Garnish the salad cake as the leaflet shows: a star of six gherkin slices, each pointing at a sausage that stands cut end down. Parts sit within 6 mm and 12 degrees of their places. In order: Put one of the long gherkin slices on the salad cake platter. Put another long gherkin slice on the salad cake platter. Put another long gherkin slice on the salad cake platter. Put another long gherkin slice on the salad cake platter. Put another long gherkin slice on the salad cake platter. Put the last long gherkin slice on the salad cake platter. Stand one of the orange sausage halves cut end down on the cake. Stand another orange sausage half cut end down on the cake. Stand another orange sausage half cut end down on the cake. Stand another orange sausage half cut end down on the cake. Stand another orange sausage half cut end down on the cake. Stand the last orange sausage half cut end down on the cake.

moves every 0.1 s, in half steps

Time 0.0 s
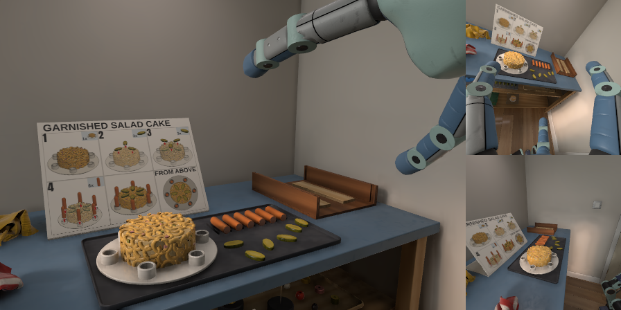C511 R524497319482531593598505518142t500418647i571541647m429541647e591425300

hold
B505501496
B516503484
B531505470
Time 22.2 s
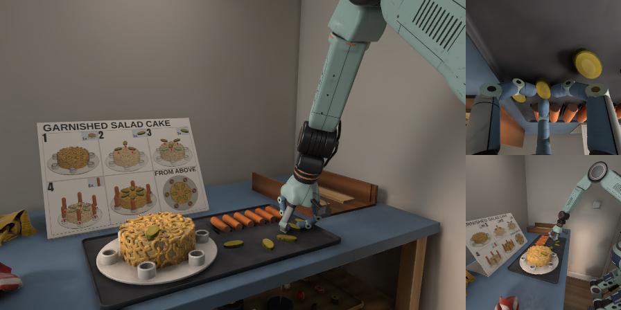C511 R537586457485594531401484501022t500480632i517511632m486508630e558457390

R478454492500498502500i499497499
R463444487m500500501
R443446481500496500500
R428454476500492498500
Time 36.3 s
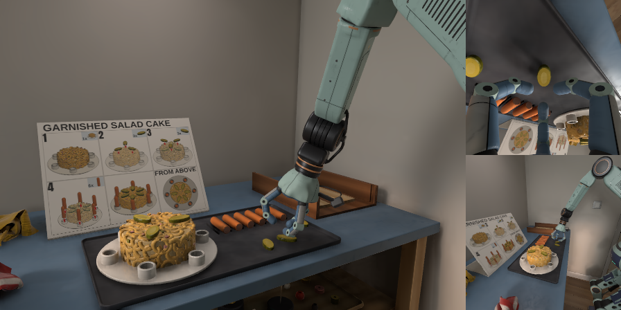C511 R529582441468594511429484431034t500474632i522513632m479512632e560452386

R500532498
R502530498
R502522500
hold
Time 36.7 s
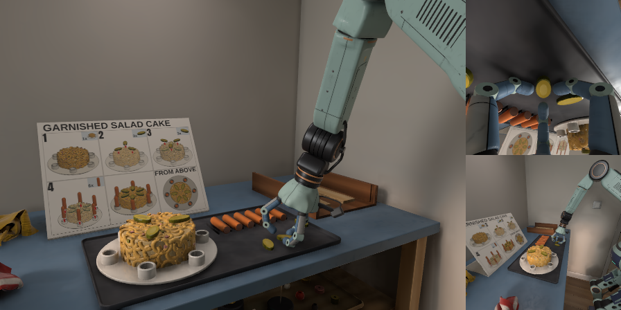C511 R529588440468594511429484431034t500475632i521513632m479512632e559455389

hold
R498504498t500499501i501500501
hold
Rt500504501i497498501m504498500
hold
Rt500504501i497498501m504498500
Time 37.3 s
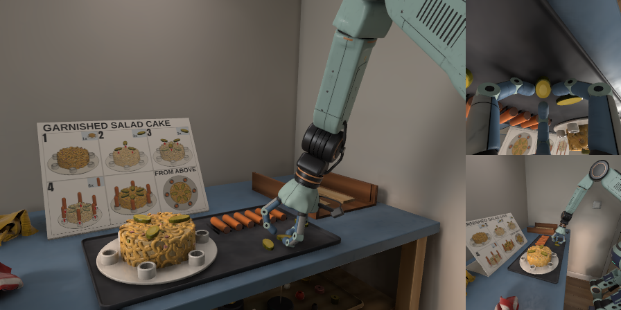C511 R529588440468594511429484431028t500478632i519512632m481511632e559455389

Rt500503501i497498501m504498500
Rt500499500i499499499m501499499
Rt500500499i498497498m502499498
hold
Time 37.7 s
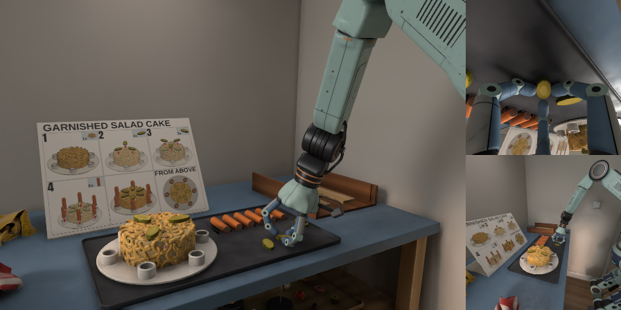C511 R529588440468594511429484431025t500479631i518511632m484509631e559455389

Rt500502500i497497499m503499499
R500500502
hold
hold
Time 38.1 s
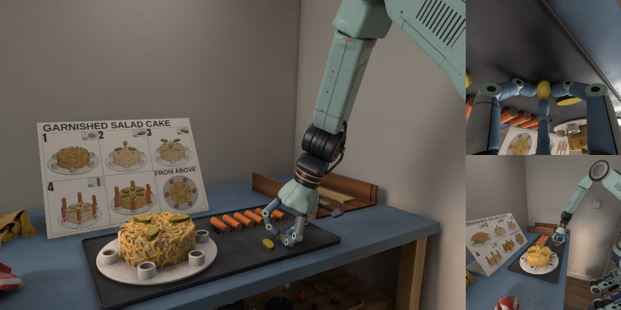C511 R529588440468594511429484431022t500480632i517511632m486508630e559455389

Ri498497499
Rt500502500i497496499m501499500
Ri499497499m500500501
Ri498497499
R498500500i498496498
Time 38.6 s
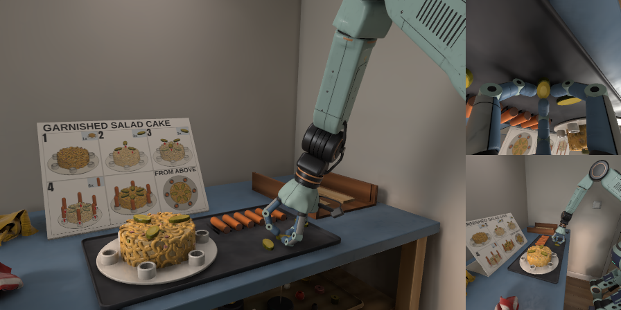C511 R529588440468594511429484431021t500480632i516511632m487508631e559455389

R496490499t500503499i497496498m501499499
R489476496
R471460486500502500500i498497499m500499500
R449450478
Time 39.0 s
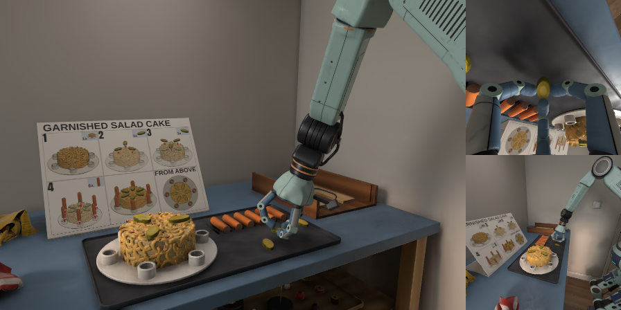C511 R524581438468594511429484432020t500480632i517510633m487507631e558452385

R429452470500504500500t500502499
R417458464500506500500
R409464461500508500500
R402468459498508500500
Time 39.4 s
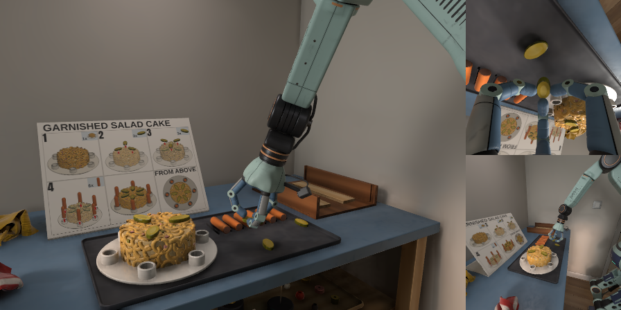C511 R505572430469594513425484435021t500480632i517510633m487507631e552446376

R400472457498508500500
R402474459500508500500
R402478459500508502500
R406480460498508502500
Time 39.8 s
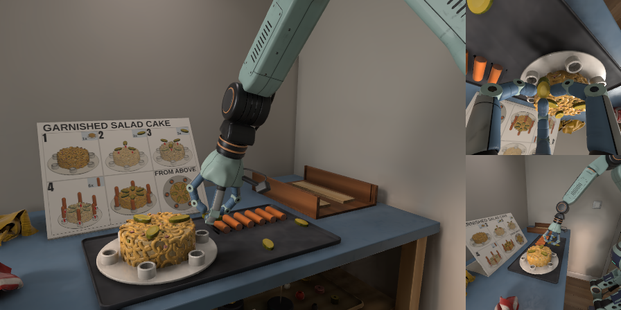C511 R484567421470594514422484440021t500480632i517511633m487507631e544445369

R413486462498506500500
R422490467
R444500477
R466506484
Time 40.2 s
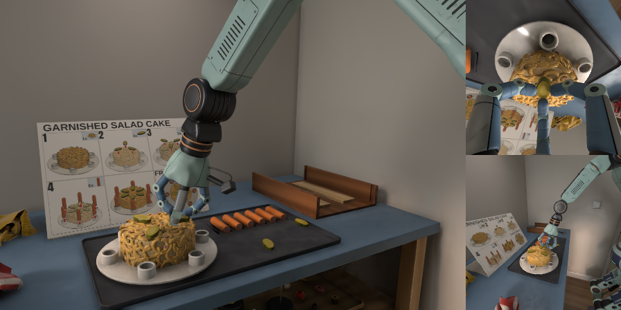C511 R469566414470594515420484442021t500480632i517511633m487507631e537446365

R486506493
hold
hold
hold
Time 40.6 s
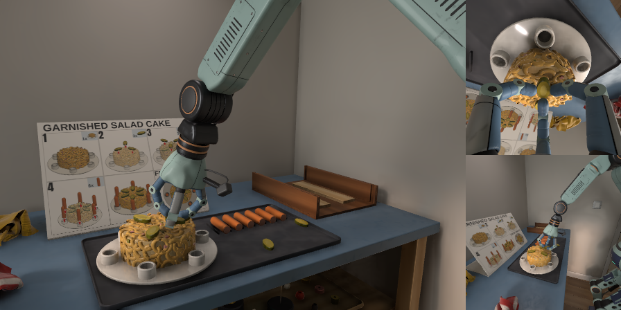C511 R468566414470594514421484441021t500480632i517511633m487507631e535447365

hold
R501508504500506502500
R499516506500510502500
R499518504
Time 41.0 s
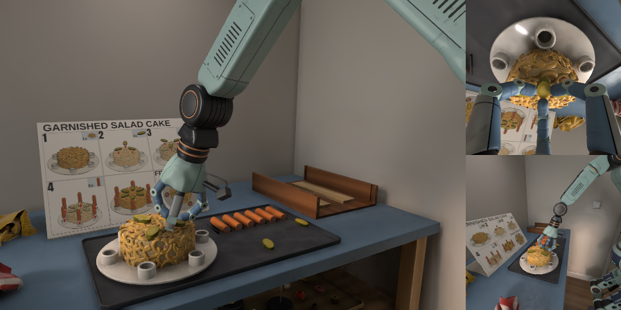C511 R468568415470594516418483445021t500480632i517511633m487507631e535448366

R500516502500504500500
R502510500
R500504500
hold
hold
